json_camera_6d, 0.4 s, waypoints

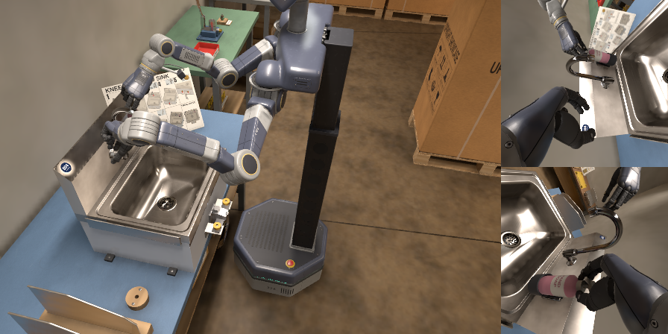R -411 -208 1312, -49 57 66, -23 65 -73, 16, tips 15 31 124, 24 63 125, 6 61 125, -10 42 56, -22 42 51. L -388 -40 1066, -58 63 51, 25 74 -62, 37, tips 15 -21 124, 24 -73 125, 6 -73 125, -10 -41 66, -22 -39 60. Base. Camera 1927, 2 -72 -69
{"right": {"position": [-0.411, -0.208, 1.312], "rotation": [0.839, 0.509, 0.193, -0.226, 0.648, -0.727], "gripper": 0.016, "thumb": [0.015, 0.031, 0.124], "index": [0.024, 0.063, 0.125], "middle": [0.006, 0.061, 0.125], "ring": [-0.010, 0.042, 0.056], "little": [-0.022, 0.042, 0.051]}, "left": {"position": [-0.388, -0.040, 1.066], "rotation": [0.771, 0.235, 0.592, 0.254, 0.739, -0.624], "gripper": 0.037, "thumb": [0.015, -0.021, 0.124], "index": [0.024, -0.073, 0.125], "middle": [0.006, -0.073, 0.125], "ring": [-0.010, -0.041, 0.066], "little": [-0.022, -0.039, 0.060]}, "base": [0.000, 0.000, 0.000]}

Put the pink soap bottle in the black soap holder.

{"right": {"position": [-0.412, -0.190, 1.328], "rotation": [0.839, 0.509, 0.193, -0.226, 0.648, -0.727], "gripper": 0.002, "thumb": [0.016, 0.051, 0.117], "index": [0.022, 0.052, 0.122], "middle": [0.005, 0.052, 0.122], "ring": [-0.011, 0.042, 0.056], "little": [-0.022, 0.042, 0.051]}, "left": {"position": [-0.388, -0.040, 1.066], "rotation": [0.776, 0.237, 0.585, 0.248, 0.737, -0.628], "gripper": 0.037, "thumb": [0.015, -0.020, 0.124], "index": [0.025, -0.073, 0.125], "middle": [0.006, -0.073, 0.125], "ring": [-0.010, -0.041, 0.066], "little": [-0.021, -0.039, 0.060]}, "base": [0.000, 0.000, 0.000]}
